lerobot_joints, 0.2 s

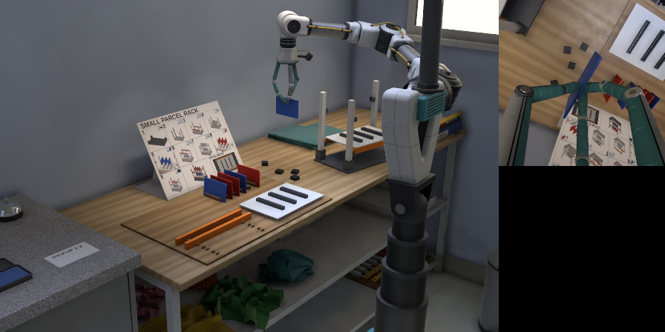R joints 110 40 -95 87 103 -97 -37, 644 -235 315, 1 0 -100, 9 100 1, 0, tips 0 -9 199, 5 3 199, -4 4 199. Torso joints 368. Base. Camera -752 1661 945, 60 -72 -36, -77 -64 0
{"j1.pos": 110.0, "j2.pos": 40.1, "j3.pos": -94.6, "j4.pos": 87.5, "j5.pos": 103.3, "j6.pos": -97.3, "j7.pos": -37.3, "grip.pos": 0, "thumb_x.pos": 0.0, "thumb_y.pos": -8.6, "thumb_z.pos": 199.0, "index_x.pos": 4.8, "index_y.pos": 3.5, "index_z.pos": 198.6, "middle_x.pos": -3.8, "middle_y.pos": 3.6, "middle_z.pos": 199.2, "t1.pos": 367.8, "forward.pos": 0.0, "left.pos": 0.0, "turn_left.pos": 0.0}

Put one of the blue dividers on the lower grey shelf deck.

{"j1.pos": 113.0, "j2.pos": 45.9, "j3.pos": -94.6, "j4.pos": 87.8, "j5.pos": 104.2, "j6.pos": -101.3, "j7.pos": -41.3, "grip.pos": 3, "thumb_x.pos": 0.0, "thumb_y.pos": 2.6, "thumb_z.pos": 194.2, "index_x.pos": -8.9, "index_y.pos": -5.2, "index_z.pos": 192.0, "middle_x.pos": 10.2, "middle_y.pos": -5.7, "middle_z.pos": 192.9, "t1.pos": 370.3, "forward.pos": 0.0, "left.pos": -0.1, "turn_left.pos": 0.0}
